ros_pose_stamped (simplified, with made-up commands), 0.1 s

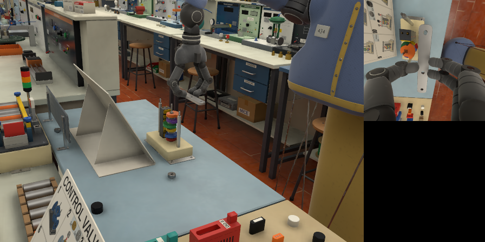R 608 -186 207, -1 0 -100, -100 -2 1, 18, tips 0 -23 159, 15 18 160, -15 18 160. Base. Camera 1208 800 567, -47 -80 -37, -87 49 3
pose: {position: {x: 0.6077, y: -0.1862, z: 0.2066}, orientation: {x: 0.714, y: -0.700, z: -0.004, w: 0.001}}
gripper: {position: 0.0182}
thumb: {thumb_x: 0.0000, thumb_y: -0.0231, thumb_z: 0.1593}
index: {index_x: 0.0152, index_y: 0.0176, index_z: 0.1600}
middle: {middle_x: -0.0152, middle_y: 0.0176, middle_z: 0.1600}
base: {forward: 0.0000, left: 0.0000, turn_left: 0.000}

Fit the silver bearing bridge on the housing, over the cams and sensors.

pose: {position: {x: 0.6447, y: -0.2081, z: 0.2113}, orientation: {x: 0.708, y: -0.706, z: -0.001, w: 0.004}}
gripper: {position: 0.0032}
thumb: {thumb_x: 0.0000, thumb_y: -0.0158, thumb_z: 0.1554}
index: {index_x: 0.0152, index_y: 0.0109, index_z: 0.1569}
middle: {middle_x: -0.0152, middle_y: 0.0126, middle_z: 0.1576}
